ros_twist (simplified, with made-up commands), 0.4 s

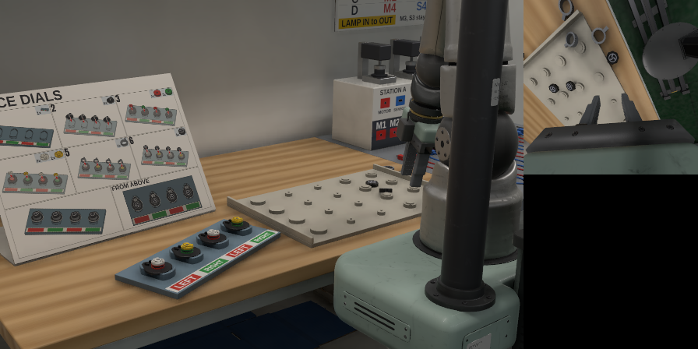R 311 -169 89, 21 0 -98, -89 42 -19, 38. Base. Camera -608 863 507, 77 -56 -29, -59 -81 0

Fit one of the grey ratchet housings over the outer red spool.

twist: {linear: {x: -0.057, y: -0.183, z: -0.026}, angular: {x: 0.25, y: -0.08, z: -1.12}}
gripper: {position: 0.038}
cmd_vel: {linear: {x: 0.000, y: 0.000}, angular: {z: 0.000}}
